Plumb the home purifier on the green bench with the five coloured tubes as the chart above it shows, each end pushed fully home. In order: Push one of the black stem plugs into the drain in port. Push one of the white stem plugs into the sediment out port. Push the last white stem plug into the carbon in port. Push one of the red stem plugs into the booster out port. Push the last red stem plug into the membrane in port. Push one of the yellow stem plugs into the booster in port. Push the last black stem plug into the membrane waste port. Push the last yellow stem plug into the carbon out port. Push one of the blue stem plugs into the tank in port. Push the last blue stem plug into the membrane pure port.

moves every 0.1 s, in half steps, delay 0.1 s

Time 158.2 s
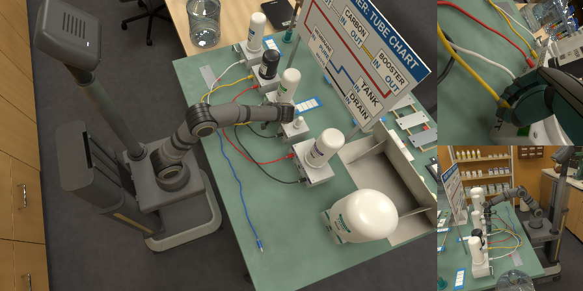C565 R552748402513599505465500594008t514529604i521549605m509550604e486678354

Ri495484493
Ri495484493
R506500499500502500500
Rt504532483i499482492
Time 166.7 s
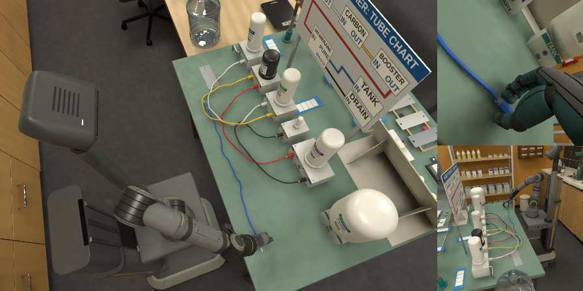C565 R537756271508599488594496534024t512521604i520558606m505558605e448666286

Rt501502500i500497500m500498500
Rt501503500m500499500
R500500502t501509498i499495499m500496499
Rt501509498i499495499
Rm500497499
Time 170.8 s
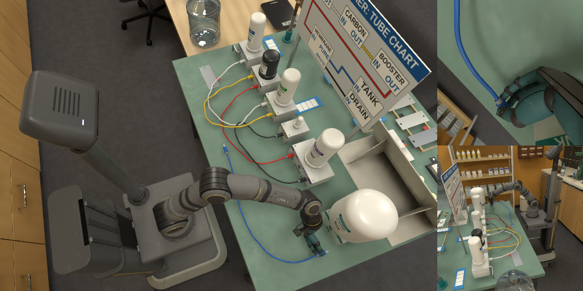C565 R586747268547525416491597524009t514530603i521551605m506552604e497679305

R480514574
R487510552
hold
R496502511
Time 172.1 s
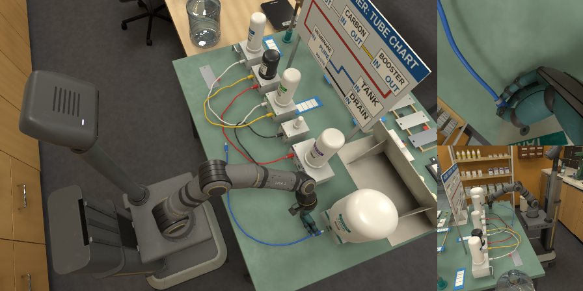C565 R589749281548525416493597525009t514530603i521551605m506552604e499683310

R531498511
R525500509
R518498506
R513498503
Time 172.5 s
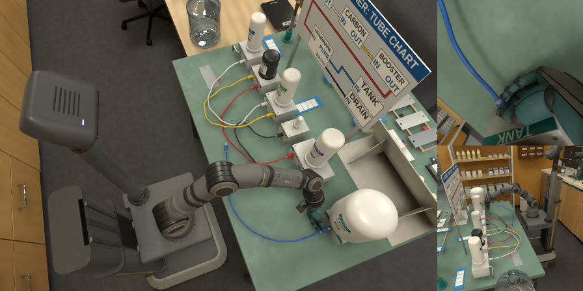C565 R594749283548525416493597525009t514530603i521551605m506552604e503686310

R511498502
hold
R504500501500498500500
hold
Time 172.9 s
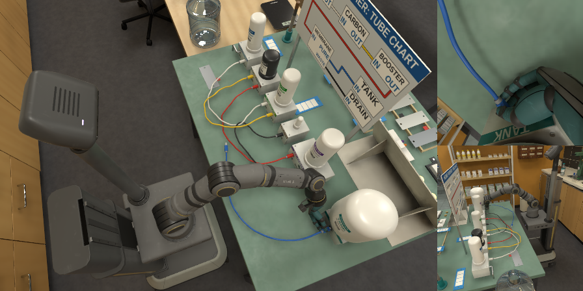C565 R595748283548525416493597525009t514530603i521551605m506552604e503687310

hold
R504498501t502523489i497485494m499489495
R506498501t503529485i496482492m499486493
R508496500t503530484
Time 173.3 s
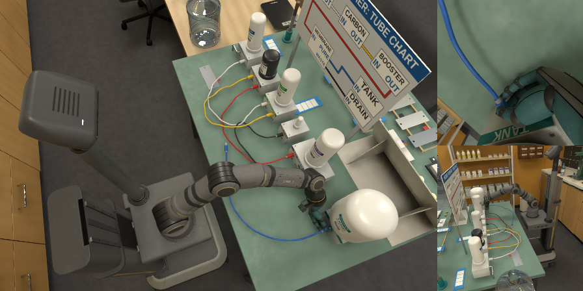C565 R595748283549525416493597525008t515530603i521551605m506551604e503687310

R511496502t503530483i496480491m498484492
hold
hold
hold
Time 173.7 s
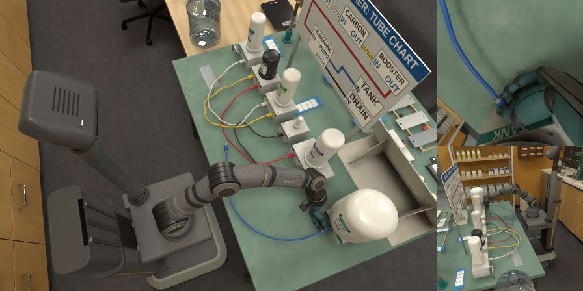C565 R596748284549526416492596525007t516531603i523551605m500551604e504687310

hold
R510496500i493479490m504484491
R515496501
R516496500
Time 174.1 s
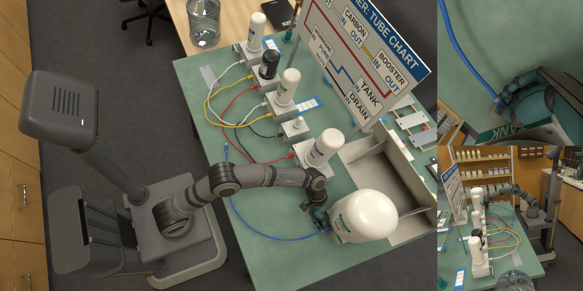C565 R596748284549526416492596525007t518531603i519551605m508551604e504688310

R516496500t499530484i497480491m496486494
R519494502
R521496503
R516498500t496530483i491480490m499485492
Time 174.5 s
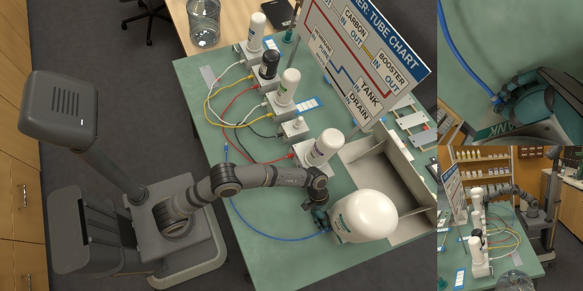C565 R597748285548526416492596525007t520530603i526550605m504551604e505689310

R510498498t498531482i491484493m500485492
R501500496
R492502494
R490502492
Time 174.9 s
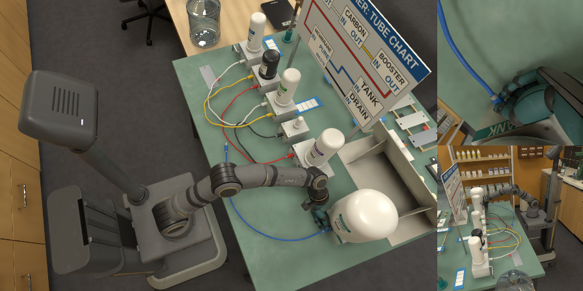C565 R597748285549526417492597525007t519531603i524551605m508551604e505688310

R490502492
hold
hold
Rt502530483m496485492
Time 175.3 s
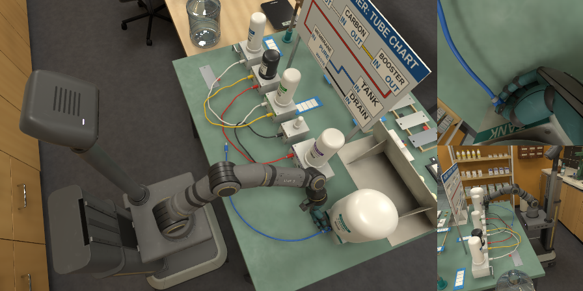C565 R596748284549525417493597525006t517531603i523550605m508551604e504687310

hold
hold
hold
Rt502521491i496489496m503490496
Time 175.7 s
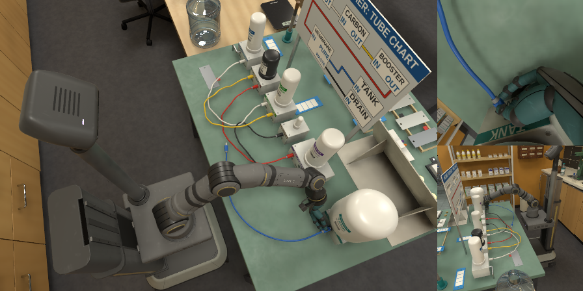C565 R596749284549525417492597525006t516531603i522550605m501550604e504687310

R503500495t501505498i499498499m501498499
Rt500499500i500501500m500501500
Rt500499500i501501500m499502500
R499500494500502500500t500499500i501502500m499503501
R496500493499504502500t500499500i501502500m499504501
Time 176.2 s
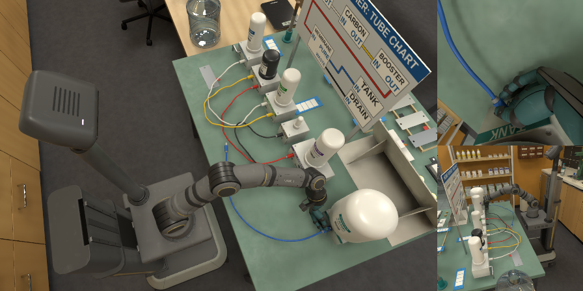C565 R596749284549525417493597525011t516528604i523552605m501551604e504687310

R492500492499506504500t500498499i500503499m499505500
R492500492497506505500t500498499i500502500
Rm500500499
R497500497t499498500i500501500m501498500
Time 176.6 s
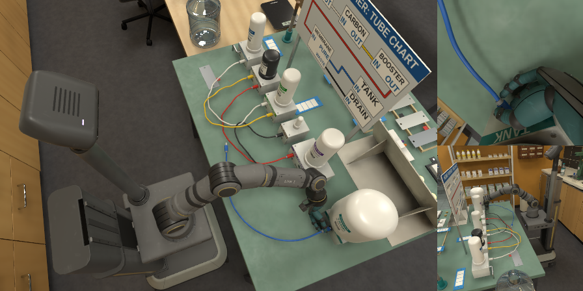C565 R595749283546525415491597524016t516526603i523555605m500555604e504688310

Rt498498501i498501500m503499501
Rt497498502i497496500m505502502
Rt497501501i497495500m504498501
Rt498503501m503497501
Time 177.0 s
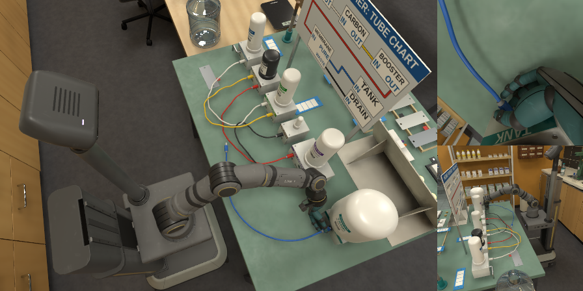C565 R595749283546525415491597524017t514524604i521553605m504555605e504688310

Rt499504500i499495500m501495500
Rt500504500i500501500m500495500
Rt500502500i500499500m500499500
Rt501507498i499496499m500496498
Rt501514495i499493497m500493496
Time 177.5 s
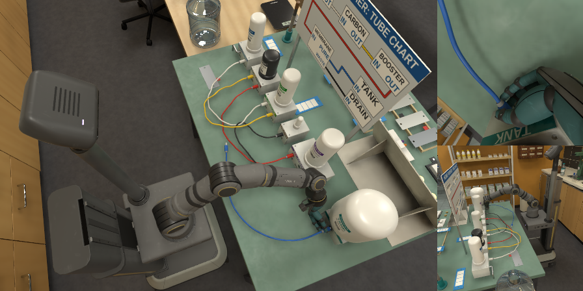C565 R594749283546525415491597524011t513527605i520551606m505552606e504688310

hold
Rt501513496i499493498m499492497
hold
hold
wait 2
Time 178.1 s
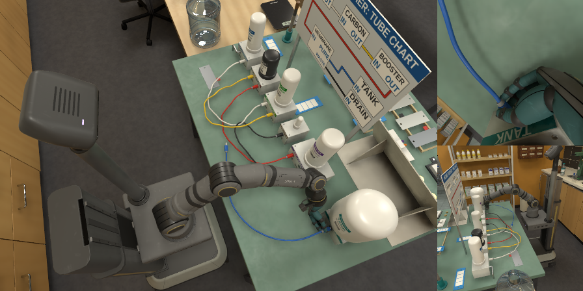C565 R594749283546525415491597524009t513529604i520549605m505551606e504688310

R502498500t502521492i498490496m500489495
R506496501t503527488i497487495m499486493
Rt503527487i497486494m499485492
R509496502t504530484i497484493m499483491
Rt505532482i497482492m500481490
hold
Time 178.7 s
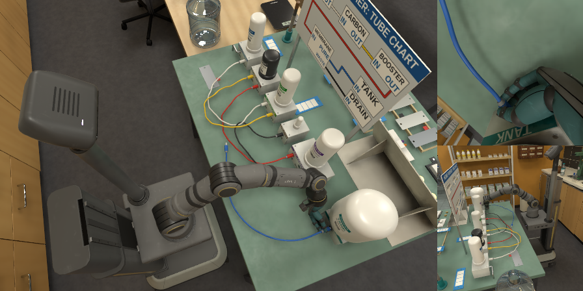C565 R594749283545526414490597524007t513531604i518550605m503551606e505688310

Ri498481491m501481489
Rt504530483i501479490
R509496502
Rt504533482i493483493m500480490
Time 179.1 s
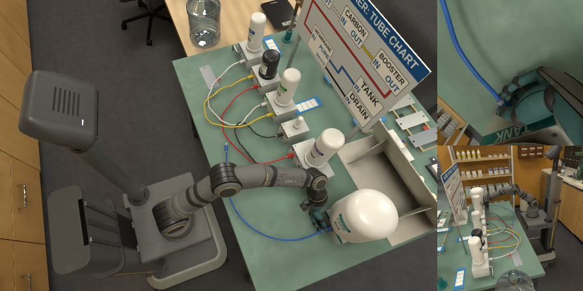C565 R595748283545525415491597524007t513530604i524548605m505551605e505688310

hold
hold
R513496505501498498500i500479491
R516496507
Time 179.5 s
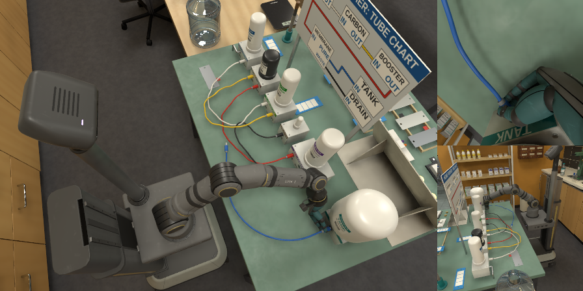C565 R595749283545526415490597524008t513531604i516552606m503552606e505688310

R518496506
R520496506
R520496506
R520498506
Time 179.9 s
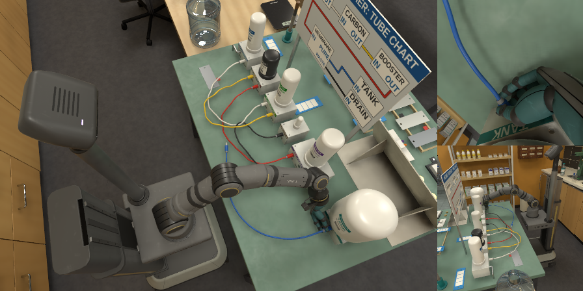C565 R596748283545526415490597524007t515531604i524550606m504552606e506690310

R515498505
R511498504
R500500500
R491502498
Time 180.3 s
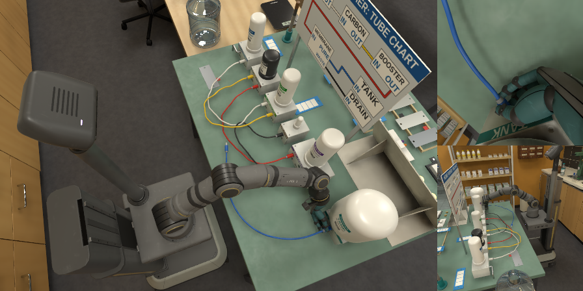C565 R596748283545526415490597524007t516531604i524550606m504552606e506690310

R491502496
R491502498
R493500497
hold
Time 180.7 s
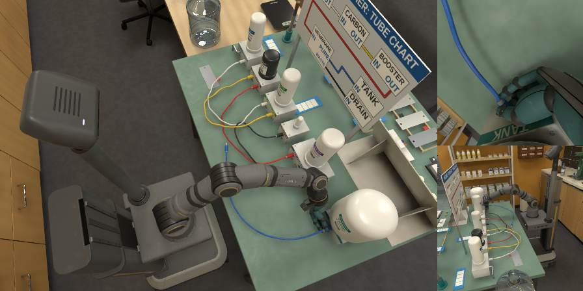C565 R596749283546525415491597524007t514530604i523549606m503551606e505688310

Rt504534481m501480489
hold
hold
R498500499t503531484i494484493m500482490
R500500498t501516493i496492496m500491495
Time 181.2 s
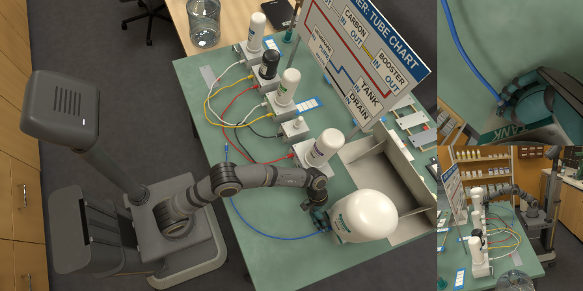C565 R596749283546525415491597524007t514530604i523549605m505551606e505688310

Rt500498499i497504499m501502498
R500500500t499491500i498508500m502506499
R494496508t499490500i499509500m501507499
R488488517t500491501i499507500m501505500
